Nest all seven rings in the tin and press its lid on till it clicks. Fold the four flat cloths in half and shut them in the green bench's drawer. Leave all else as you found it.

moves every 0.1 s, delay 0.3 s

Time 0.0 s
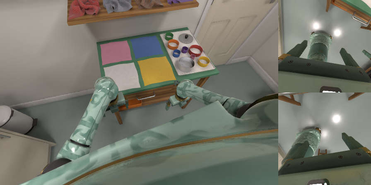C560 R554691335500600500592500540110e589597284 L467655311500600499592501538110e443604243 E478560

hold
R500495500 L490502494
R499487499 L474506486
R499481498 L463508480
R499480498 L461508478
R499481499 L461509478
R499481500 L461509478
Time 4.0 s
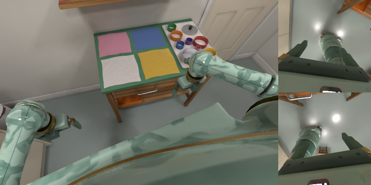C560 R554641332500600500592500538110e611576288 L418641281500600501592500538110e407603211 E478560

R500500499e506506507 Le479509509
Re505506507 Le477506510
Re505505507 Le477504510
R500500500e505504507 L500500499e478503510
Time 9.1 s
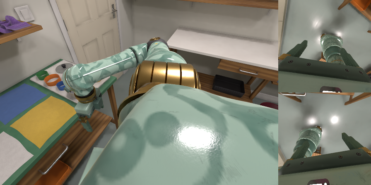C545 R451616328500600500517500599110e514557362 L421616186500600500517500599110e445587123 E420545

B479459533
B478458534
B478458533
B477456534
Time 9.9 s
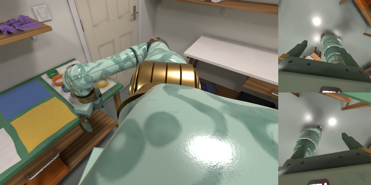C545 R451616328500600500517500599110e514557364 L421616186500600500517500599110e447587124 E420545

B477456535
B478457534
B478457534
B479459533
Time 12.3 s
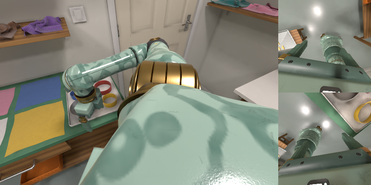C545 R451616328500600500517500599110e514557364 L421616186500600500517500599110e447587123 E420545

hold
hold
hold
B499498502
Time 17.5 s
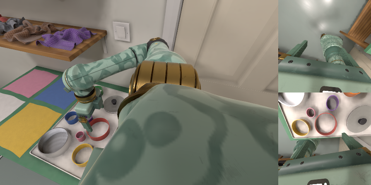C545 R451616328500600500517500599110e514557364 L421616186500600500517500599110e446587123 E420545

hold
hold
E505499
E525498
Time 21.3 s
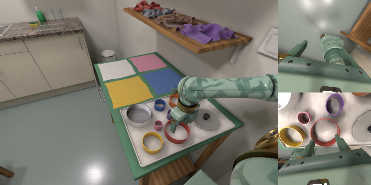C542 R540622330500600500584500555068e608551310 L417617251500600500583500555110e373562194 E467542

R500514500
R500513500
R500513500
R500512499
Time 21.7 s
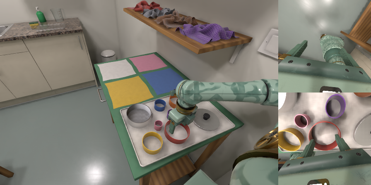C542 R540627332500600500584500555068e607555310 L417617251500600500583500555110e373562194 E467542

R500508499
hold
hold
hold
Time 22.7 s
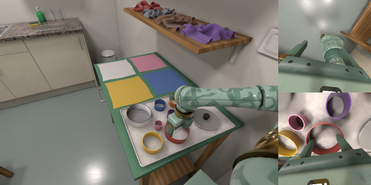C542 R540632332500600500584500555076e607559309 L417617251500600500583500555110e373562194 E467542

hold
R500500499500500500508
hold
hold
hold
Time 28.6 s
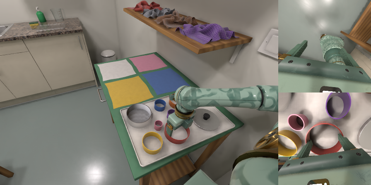C542 R540632331500600500584500555086e607559309 L417617251500600500583500555110e373562194 E467542

R488473505
R479478510
R470488515
R465496518
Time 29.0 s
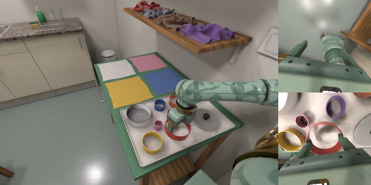C542 R540626332500600500584500555086e607555310 L417617251500600500583500555110e373562194 E467542

R462499520
R461499519
R461500519
R461500519
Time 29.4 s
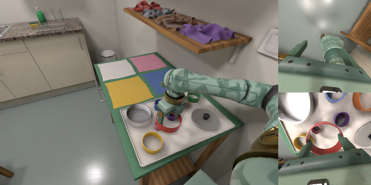C542 R527618338500600500584500555086e597566316 L417617251500600500583500555110e373562194 E467542

R462500520
R464500519
R471501514500501501500e468508506
R481501509
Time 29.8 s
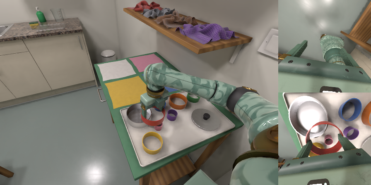C542 R510618346501600500583500555086e578574324 L417617251500600500583500555110e373562194 E467542

R492501505
R498500502
hold
hold
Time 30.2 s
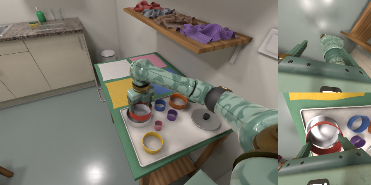C542 R498618352500600499584500555086e565577327 L417617251500600500583500555110e373562194 E467542

R498504502
R495509504
R496511502
R498512500
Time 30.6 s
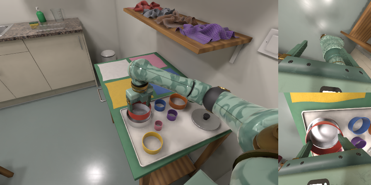C542 R497618353500600500584500555086e564577327 L417617251500600500583500555110e373562194 E467542

R500512500
R501512500
R501512500
R500512499
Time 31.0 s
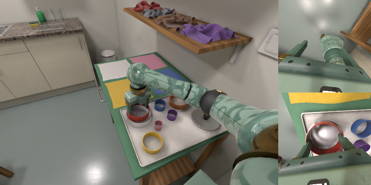C542 R495623354500600499584500555086e562579326 L417617251500600500583500555110e373562194 E467542

R500510499
R500508500
R500507500
R500506500
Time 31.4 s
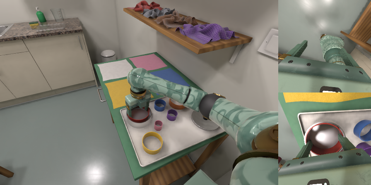C542 R495629354500600499584500555086e562582324 L417617251500600500583500555110e373562193 E467542

R501504500
hold
hold
hold
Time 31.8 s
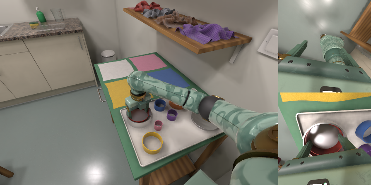C542 R495631354500600500584500554086e561584323 L417617251500600500583500555110e373562194 E467542

hold
R501503500500500500497
hold
R500502499500500501497
R500499499
R501499500500500500497
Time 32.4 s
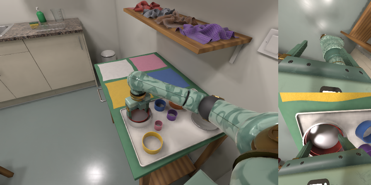C542 R495631354501600500584499555083e561584324 L417617251500600500583500555110e373562194 E467542

R500499500
R500499500500500500497
hold
R500499500500500500497
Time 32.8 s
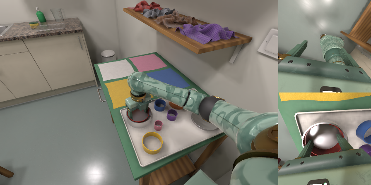C542 R495632354500600500584500554077e561584323 L417617251500600500583500555110e373562194 E467542

R500494499e499501500
R500487500500500500497
R502481500
R504476502500500500497
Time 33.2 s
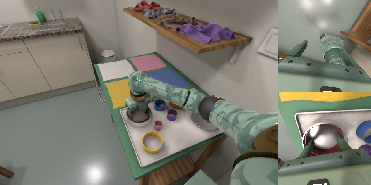C542 R495632354500600500584500555071e561584323 L417617251500600500583500555110e373562194 E467542

R516481507
R532490514500500500497
R544498518
R548501521500500500497e531495491
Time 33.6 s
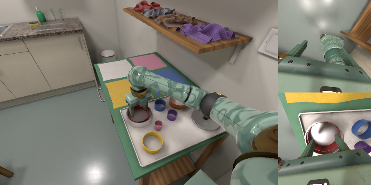C542 R496624354500600500584500555065e562581325 L417617251500600500583500555110e373562194 E467542

R549503522e529496490
R548504521500500500497e527494491
R548504521e525493492
R549503522500500500497e522492492
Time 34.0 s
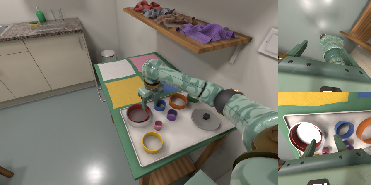C542 R513622362500600500584500554059e574577324 L417617251500600500583500555110e373562193 E467542

R549503522e519492493
R548503521501500499497e516492494
R539504517e511495495
R525505513501500500497
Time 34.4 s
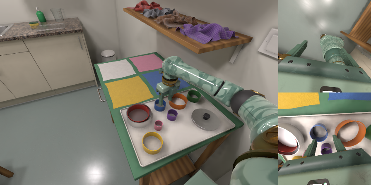C542 R534624371499600499584501555053e585574320 L417617251500600500583500555110e373562193 E467542

R512509507
R504512502500500499500
R500514500
R499514499
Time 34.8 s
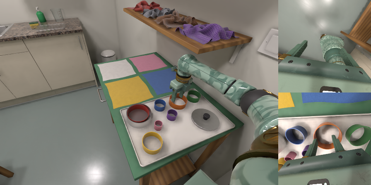C542 R549626378500600500584500555047e590572318 L417617251500600500583500555110e373562193 E467542

R500510499
R500504500500500500497
R500501500500500500497
hold
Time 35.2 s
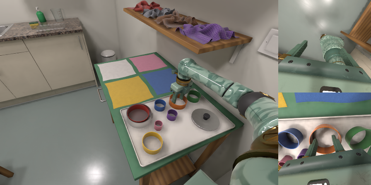C542 R551632380500600500584500555047e589574318 L417617251500600500583500555110e373562193 E467542

hold
hold
R501498498500500500516
R503497497500500500526
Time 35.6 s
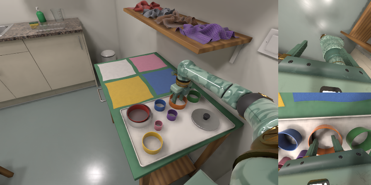C542 R551633380500600500584500555044e588575317 L417617251500600500583500555110e373562194 E467542

hold
R501499499500500500511
hold
hold
hold
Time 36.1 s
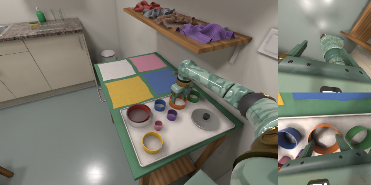C542 R552633379500600500584500555070e589574317 L417617251500600500583500555110e373562194 E467542

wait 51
R500494500
R500488499
R499480499
R497476498
R489480495
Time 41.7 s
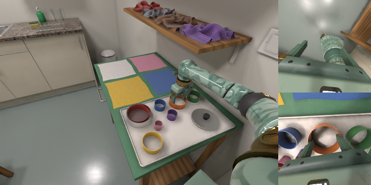C542 R552632379500600500584500555074e590574317 L417617251500600500583500555110e373562193 E467542

R479489490
R468494486
R460496482
R457497481
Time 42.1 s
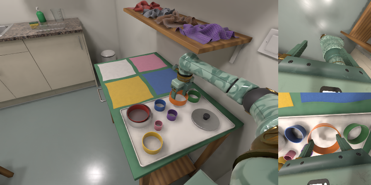C542 R549623378501600500584500555074e591570318 L417617251500600500583500555110e373562194 E467542

R456497481e480511506
R455495480
R453494479
R454496479
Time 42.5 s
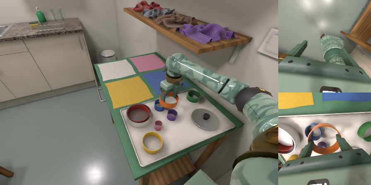C542 R533621371501600500584499555074e586572321 L417617251500600500583500555110e373562194 E467542

R456499480
R458500481
R460501482e470509504
R470503486
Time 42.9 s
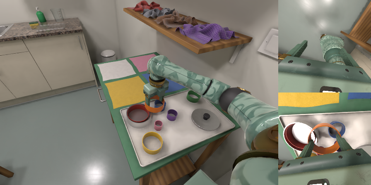C542 R513619362501600500584499555074e575575325 L417617251500600500583500555110e373562194 E467542

R482503492
R493502496
hold
hold
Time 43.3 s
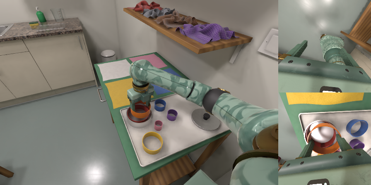C542 R497620355501600500584499555074e563578327 L417617251500600500583500555110e373562194 E467542

hold
hold
hold
hold
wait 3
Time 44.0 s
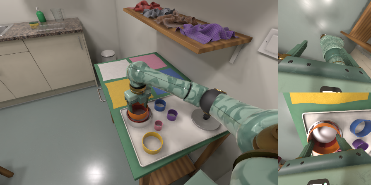C542 R495621354500600500584499555074e562579326 L417617251500600500583500555110e373562193 E467542

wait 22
R501503500
R501507500
R500510500
R500512500
R501513500
R501513500
R500510500
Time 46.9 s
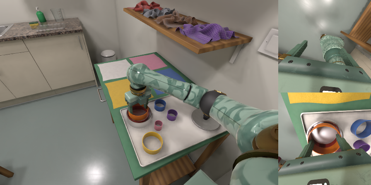C542 R495623354500600500584500555074e562580326 L417617251500600500583500555110e373562193 E467542

R499507499
R500506499
R501506500
hold
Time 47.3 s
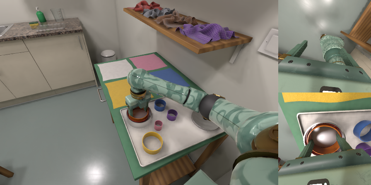C542 R495629354501600500584500555074e561583324 L417617251500600500583500555110e373562193 E467542

hold
hold
hold
R500500500500500500497
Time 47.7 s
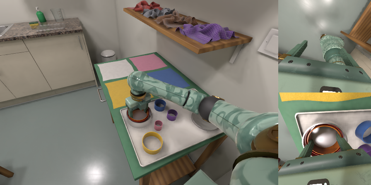C542 R496631354500600500584500555074e561584323 L417617251500600500583500555110e373562194 E467542

hold
R500500500500500500497
hold
R500500499500500500497
hold
R500499500500500500497
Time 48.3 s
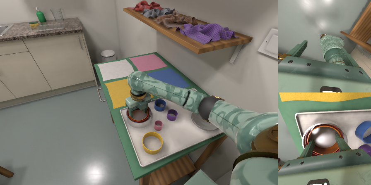C542 R495631354500600500584500555068e561584323 L417617251500600500583500555110e373562193 E467542

R500492500
R500484499500500500497
R501478498
R502476495500500500497e504490505
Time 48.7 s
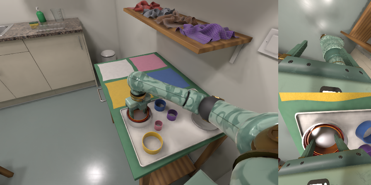C542 R495631354501600500584500555062e561584323 L417617251500600500583500555110e373562194 E467542

R507483483e512494501
R513492469499500500497e522496497
R516499462499500500500e525498494
R516501461500500500497e524499493
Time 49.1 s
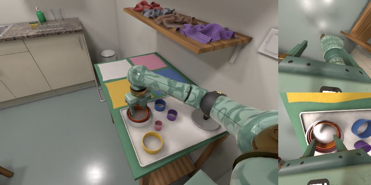C542 R496623353500600500584500555056e562580325 L417617251500600500583500555110e373562193 E467542

R516503460e522499492
R516504461499500500497e521499492
R516503461e519498492
R515503462499500500497e517499492
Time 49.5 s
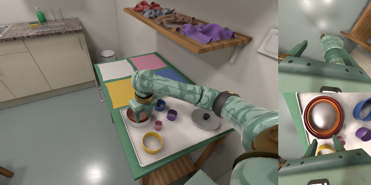C542 R502621339500600501584500555050e572579323 L417617251500600500583500555110e373562194 E467542

R512504471
R508507481499500499497
R504512490
R501516497500500500497
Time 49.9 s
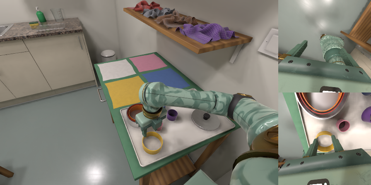C542 R508622323500600501584500555044e581578320 L417617251500600500583500555110e373562193 E467542

R500518499
R500517500500500500497
R500511500
hold
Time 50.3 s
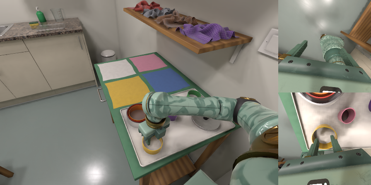C542 R511628317500600500584500555038e583580317 L417617251500600500583500555110e373562193 E467542

hold
hold
R501501499500500500510
R501503498500500500521
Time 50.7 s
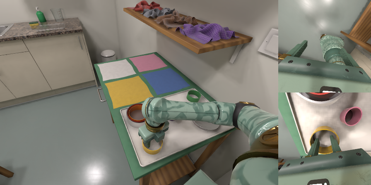C542 R511632318500600500584500555035e583583315 L417617251500600500583500555110e373562194 E467542

hold
R500500499500500500512
hold
hold
R500500500
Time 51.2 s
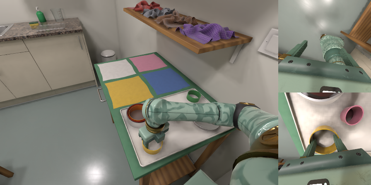C542 R511633317500600500584500555056e583583315 L417617251500600500583500555110e373562194 E467542

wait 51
R500494500
R500487500
R501479500
R500474501e499488509
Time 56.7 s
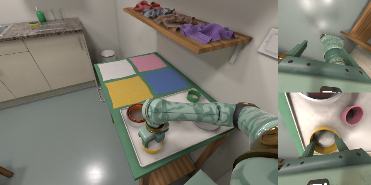C542 R511633317500600500584500555062e583583315 L417617251500600500583500555110e373562194 E467542

R497474506e495489510
R494479514
R488488529
R483496542
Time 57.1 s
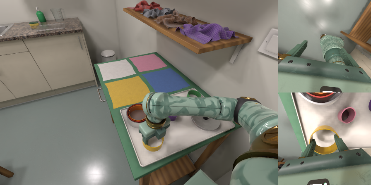C542 R511625317500600500584500555062e583579318 L417617251500600500583500555110e373562193 E467542

R481499546e477505508
R480499548e474506507
R481500547e472505507
R482500546e471503507
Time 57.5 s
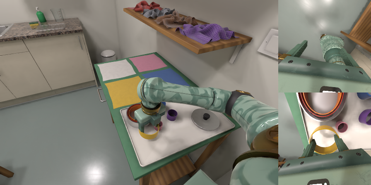C542 R506620329501600500584500555062e577577323 L417617251500600500583500555110e373562194 E467542

R487502533
R492504519501500501500
R497503508
hold
